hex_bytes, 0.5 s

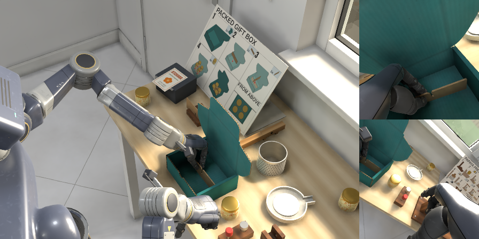R 34 1091 641, 0 100 0, 86 0 50, 72, tips 15 -12 123, 16 105 124, 6 44 74, -10 40 67, -22 39 60. L 48 1265 964, 13 98 -15, -78 1 -62, 0, tips 15 -36 125, 24 -49 125, 7 -52 125, -9 -41 63, -21 -40 57. Base. Camera 2104, -1 74 68, 100 1 0

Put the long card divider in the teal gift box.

8008008008008008004078008008008008008008008008008008008008008008007FC7FB800800800800EA27F487F81380C7A58168077A2810800800800800800800800800800
